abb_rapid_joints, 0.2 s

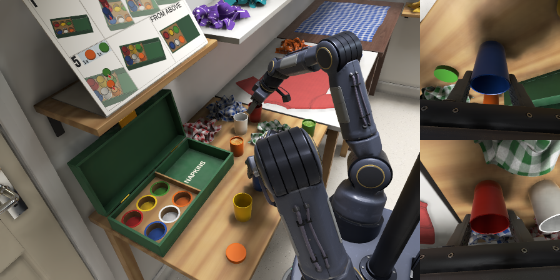R joints -9 27 -50 91 30 38 -51, 526 -457 62, 47 -3 -88, 8 100 1, 55. L joints -43 31 10 113 -44 30 40, 359 -121 62, 33 -33 -88, 70 71 0, 56. Torso joints 331. Base. Camera 94 556 802, 42 -65 -64, -87 -49 -8
T_ROB_R: MoveAbsJ [-8.6,26.9,-50.1,91.1,30.5,37.6,-50.8], vmax, fine, tool0;
T_ROB_R: g_MoveTo 55.5;
T_ROB_L: MoveAbsJ [-42.6,31.5,10.4,113.5,-43.9,29.6,40.3], vmax, fine, tool0;
T_ROB_L: g_MoveTo 55.8;
Set_torso [330.8];
Set_base [0.0,0.0,0.0];

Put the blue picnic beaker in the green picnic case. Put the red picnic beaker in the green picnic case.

T_ROB_R: g_MoveTo 52.8;
T_ROB_L: MoveAbsJ [-41.7,30.4,11.8,112.6,-42.3,31.5,38.5], vmax, fine, tool0;
T_ROB_L: g_MoveTo 53.1;
Set_base [-0.2,-0.1,0.0];
